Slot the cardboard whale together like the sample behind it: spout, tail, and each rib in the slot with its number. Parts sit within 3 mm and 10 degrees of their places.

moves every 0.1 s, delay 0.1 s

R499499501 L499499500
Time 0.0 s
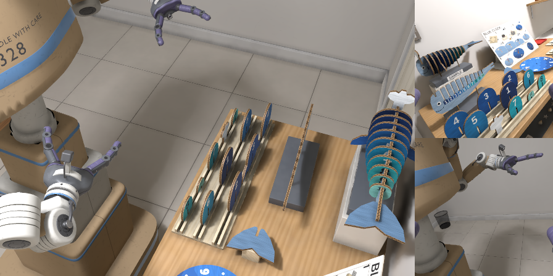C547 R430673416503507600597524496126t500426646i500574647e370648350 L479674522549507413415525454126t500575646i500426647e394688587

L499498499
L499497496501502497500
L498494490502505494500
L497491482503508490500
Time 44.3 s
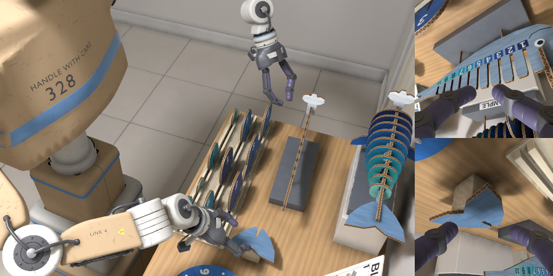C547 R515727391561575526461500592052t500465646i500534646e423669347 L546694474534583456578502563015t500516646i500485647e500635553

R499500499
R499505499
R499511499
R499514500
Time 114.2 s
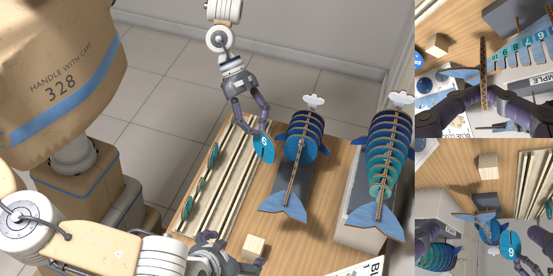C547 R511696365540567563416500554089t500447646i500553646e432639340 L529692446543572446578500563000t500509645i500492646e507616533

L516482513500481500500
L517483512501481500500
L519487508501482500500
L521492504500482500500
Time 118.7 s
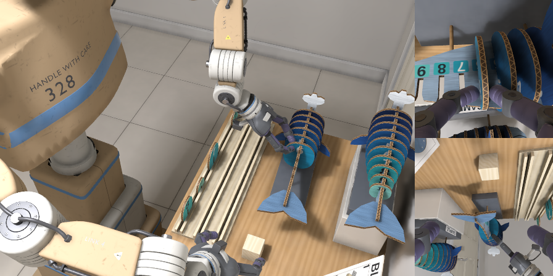C547 R511696364540567563416500554089t500447646i500553646e432639339 L549711450570571492521491597009t500514645i500488646e507627498

L482486505500504500500t500502501
L481489508500509500500
L482496510500514501500
L484502510500517501500
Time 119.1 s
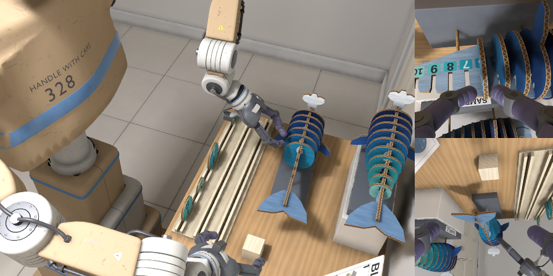C547 R511696364540567563416500554089t500447646i500553646e432639339 L541707452568571483533491594014t500516646i500485646e508624504

L486504510499517501500
L485504511499518501500
L485505511499519502500
L484505510499519502500e498510552
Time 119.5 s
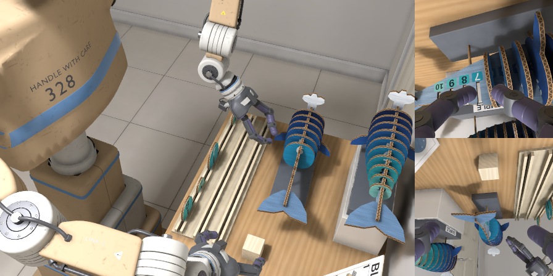C547 R511696364540567563416500554089t500447646i500553646e432639339 L535710455560572466556492583014t500516646i500485646e509624522

L485504509499518501500e494518551
L486504509499519501500e491518549
L486503510499519501500e488514543
L486503509499519501500e488512538
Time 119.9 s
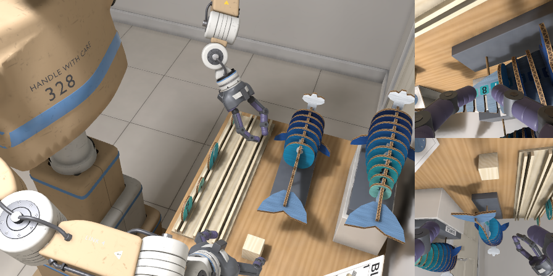C547 R511696365540567563416500554089t500447646i500553646e432639340 L529712459548573451576494565014t500516646i500485646e505631542

L486504508499519501500e487513531
L486505509499519501500e488509525
L486504509499519501500e490503520
L486504509499519501500e492500515
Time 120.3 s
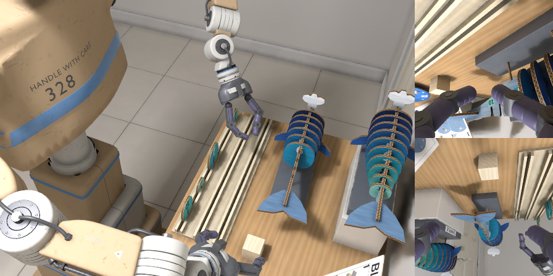C547 R511696365540567563416500554089t500447646i500553646e432639340 L523714462532573439591496542014t500516646i500485646e500634554

L486504509499519501500
L486504509499518501500
L486504508499518501500
L486505508500518501500e497504504
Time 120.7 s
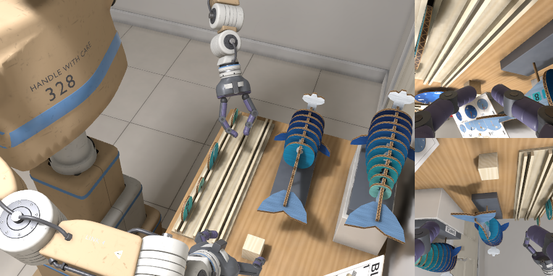C547 R511696365540567563416500554089t500447646i500553646e432639340 L517716465513572432599497516014t500516646i500485646e497634558

L486504508500518501500
L486504508500518501500
L486504508500518501500
L486504508500518501500
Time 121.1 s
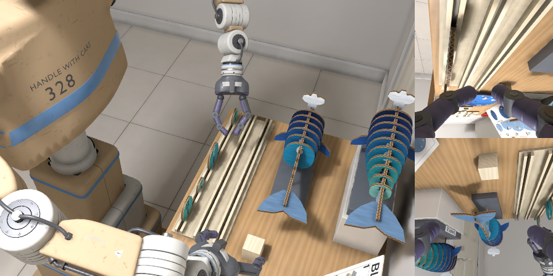C547 R511696365540567563416500554089t500447646i500553646e432639340 L511719468494572431599499490014t500516646i500485646e496635559

L487504507499517501500
L488504506499515501500
L490502505500512501500
L493501503501508500500
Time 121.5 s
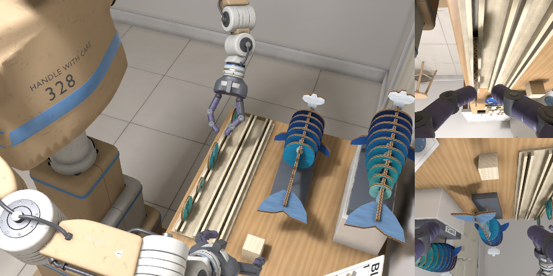C547 R511696365540567563416500554089t500447646i500553646e432639340 L505721471478571433595500468014t500516646i500485646e498635557

L496500501500504500500
hold
hold
L499498500
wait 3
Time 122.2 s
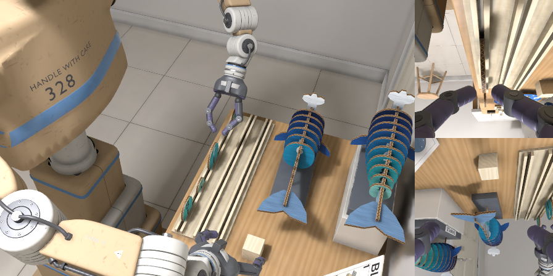C547 R511696365540567563416500554089t500447646i500553646e432639340 L505721471475571434594500465014t500516646i500485646e498635556

L498499499
hold
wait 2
L497504494
L495510489
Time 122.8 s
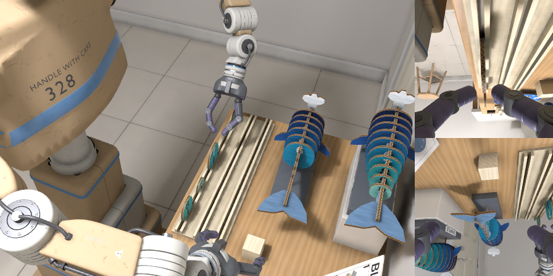C547 R511696365540567563416500554089t500447646i500553646e432639340 L504721471475571434594500465014t500516646i500485646e499635555

L494512487
L494511488t500495500i500505500
L495507492
L497503496t500495500
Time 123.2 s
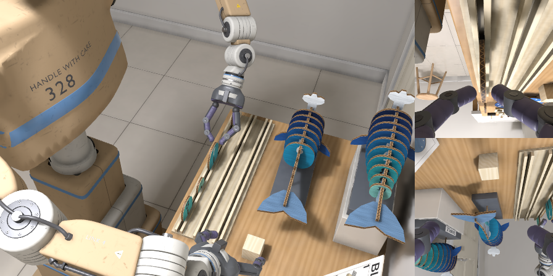C547 R511696365540567563416500554089t500447646i500553646e432639340 L503727466475571434593500464011t500514646i500487647e501639551

Lt500495500i500505500
Lt500495500i500505500
Lt500499500i500501500
Lt500495497i500508496
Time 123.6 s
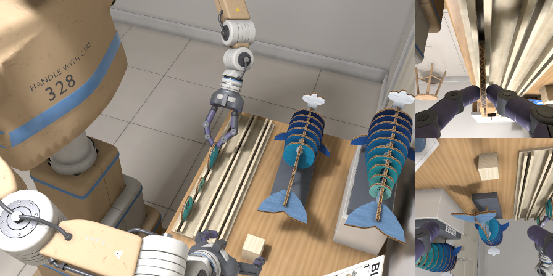C547 R511696365540567563416500554089t500447646i500553646e432639340 L502727465475571434594500465003t500509647i500490647e501639550

L499497500t500491495i500515492
L499491500t500487493i500519490
L499484500
L502482498501495500500
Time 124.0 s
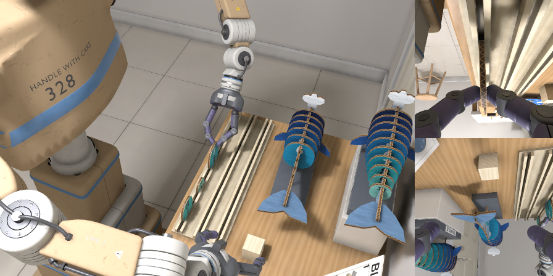C547 R511696365540567563416500554089t500447646i500553646e432639340 L502725465475571434594500465001t500508645i500491646e501638552

L507482495501489500500
L510484494500485500500
L511484493499483500500
L512484493500482500500
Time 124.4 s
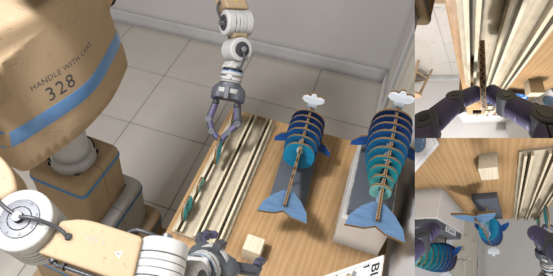C547 R511696365540567563416500554089t500447646i500553646e432639340 L506718463487571431598500481000t500508645i500491646e499636556

L512484493500482500500
L512484493500482500500
L512484492500481500500
L511484492500482499500
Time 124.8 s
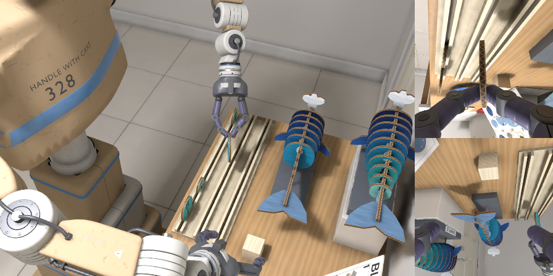C547 R511696365540567563416500554089t500447646i500553646e432639340 L513712460505572430600500508000t500508645i500491646e498635557

L511485492500482499500
L511484492500482500500
L511485492500482500500
L512485492500482500500e510490483
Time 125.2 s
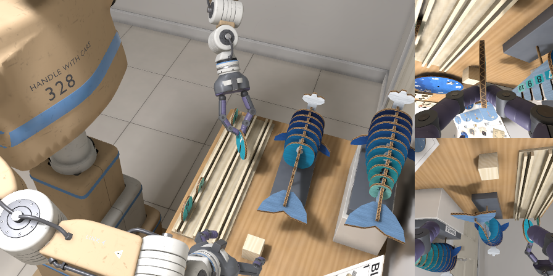C547 R511696365540567563416500554089t500447646i500553646e432639340 L519706457524572434594500534000t500508645i500491646e500633554

L512485492500482500500
L512484491500482500500
L511484491500482500500
L512484491500481500500
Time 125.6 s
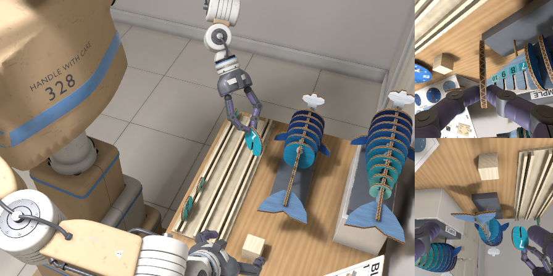C547 R511696365540567563416500554089t500447646i500553646e432639340 L525700454540572443582501558000t500508645i500491646e504628545

L512485492501481500500
L513484491501481500500
L513484491500482500500
L517486491500482500500
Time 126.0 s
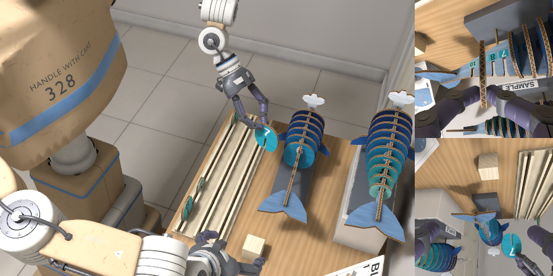C547 R511696364540567563416500554089t500447646i500553646e432639340 L531694450554572455564500577000t500508645i500491646e508621529

L522489490501481500500e500485455
L527492488501482500500e498489459
L529495487500484499500
L525497490500488499500
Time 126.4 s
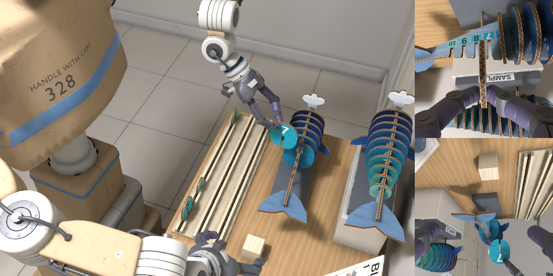C547 R511696364540567563416500554089t500447646i500553646e432639340 L542690446563572471541500591000t500508645i500491646e508616512

L516499494500492500500
L508499498
hold
hold
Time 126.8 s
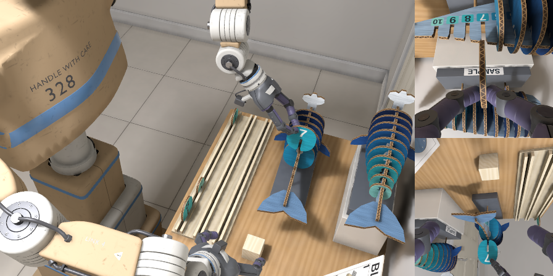C547 R511696364540567563416500554089t500447646i500553646e432639339 L549690444566572478532500595000t500508645i500491646e508617508

hold
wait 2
L499499502
hold
hold
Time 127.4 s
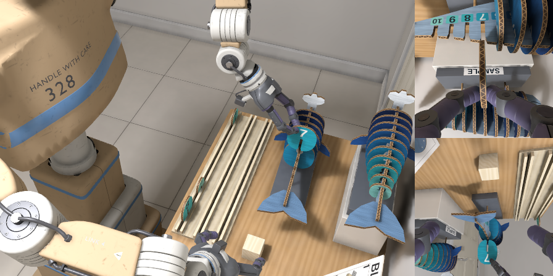C547 R511696364540567563416500554089t500447646i500553646e432639339 L549690444566572477532500595000t500508645i500491646e508617508

hold
L499501502499500499500
L499504502498500498500
L499507502499500498500
L499511501
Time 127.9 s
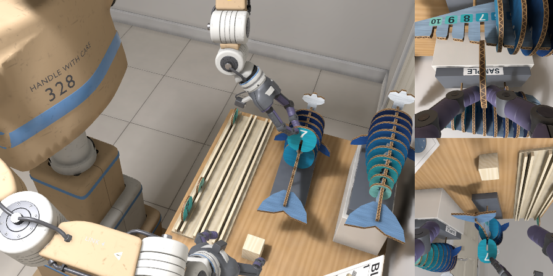C547 R511696364540567563416500554089t500447646i500553646e432639340 L549692444567570476532501595000t500508645i500491646e508619509

L499516501
L499522501
L499525501
L498525501
